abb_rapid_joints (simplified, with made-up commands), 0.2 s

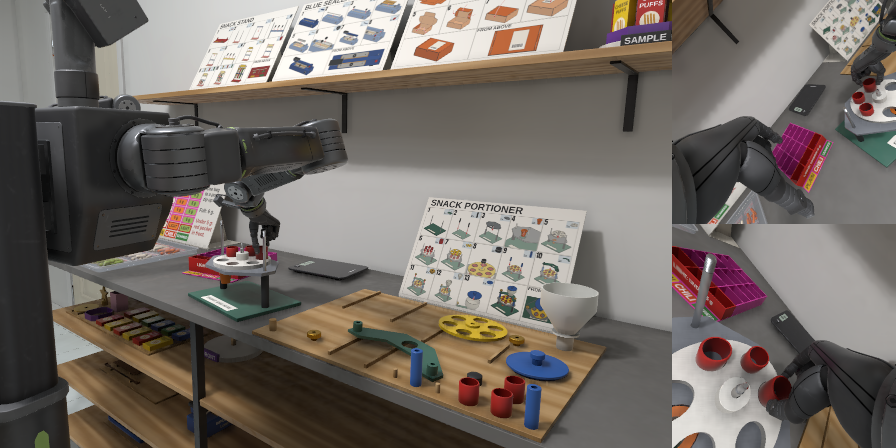R joints 95 16 -109 98 54 -66 88, 544 21 143, -1 -1 -100, 99 11 -1, 16, tips 12 19 104, 12 57 105, 6 38 52, -8 36 47, -18 35 43. L joints 120 76 -103 108 95 -66 11, 503 322 331, 0 0 -100, -92 39 0, 54, tips 13 6 104, 12 -85 105, 5 -36 62, -8 -34 55, -18 -32 50. Torso joints 753. Base. Camera -448 -795 420, 85 50 -16, 51 -86 1
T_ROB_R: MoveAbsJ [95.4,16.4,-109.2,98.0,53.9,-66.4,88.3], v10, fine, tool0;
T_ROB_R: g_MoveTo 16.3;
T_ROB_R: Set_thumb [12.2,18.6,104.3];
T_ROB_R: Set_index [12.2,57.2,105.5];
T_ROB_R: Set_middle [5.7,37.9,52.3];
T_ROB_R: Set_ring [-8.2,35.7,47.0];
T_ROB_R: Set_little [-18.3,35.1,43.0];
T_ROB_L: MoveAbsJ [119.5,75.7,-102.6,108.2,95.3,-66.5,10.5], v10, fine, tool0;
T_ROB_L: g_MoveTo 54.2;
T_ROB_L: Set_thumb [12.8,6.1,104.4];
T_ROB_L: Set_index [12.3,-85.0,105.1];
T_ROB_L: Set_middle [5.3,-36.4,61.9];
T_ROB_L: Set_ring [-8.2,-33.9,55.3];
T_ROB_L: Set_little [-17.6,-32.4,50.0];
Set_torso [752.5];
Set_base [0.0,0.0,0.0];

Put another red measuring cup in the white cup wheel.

T_ROB_R: MoveAbsJ [94.5,16.3,-109.6,97.9,52.8,-66.1,88.9], v40, fine, tool0;
T_ROB_R: g_MoveTo 1.4;
T_ROB_R: Set_thumb [13.7,29.7,102.5];
T_ROB_R: Set_index [13.8,45.2,102.5];
T_ROB_R: Set_ring [-8.3,35.8,46.7];
T_ROB_R: Set_little [-18.0,35.1,43.1];
T_ROB_L: MoveAbsJ [119.6,75.7,-102.6,108.3,95.3,-66.5,10.5], v10, fine, tool0;
T_ROB_L: g_MoveTo 54.5;
T_ROB_L: Set_thumb [12.8,6.2,104.4];
T_ROB_L: Set_index [12.4,-85.0,105.2];
T_ROB_L: Set_middle [5.3,-36.4,61.3];
T_ROB_L: Set_ring [-8.2,-34.0,55.4];
T_ROB_L: Set_little [-17.9,-32.9,49.6];
Set_base [0.0,0.1,0.0];
